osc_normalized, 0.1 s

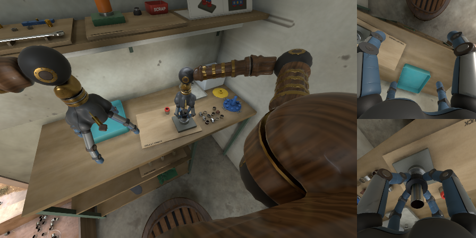R 593 -337 116, 0 0 -100, 96 28 0, 52, tips 0 -35 178, 36 0 178, 0 36 178, -35 1 178. L 483 79 326, 2 -6 -100, -91 42 -4, 195, tips 0 110 179, 110 0 179, 0 -110 179, -110 0 179. Camera 106 -38 753, 56 -29 -77, -46 -89 0

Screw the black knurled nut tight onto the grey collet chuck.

[0.000, 0.000, 0.000, 0.001, 0.001, -0.290, 0.62, 0.000, 0.000, 0.000, 0.000, 0.000, 0.000, 0.000, 0.000, 0.000, 0.000, 0.000, 0.000, 0.000, 0.000, 0.000, 0.000, 0.000, 0.000, -1.00, 0.000, 0.000, 0.000, 0.000, 0.000, 0.000, 0.000, 0.000, 0.000, 0.000, 0.000, 0.000]
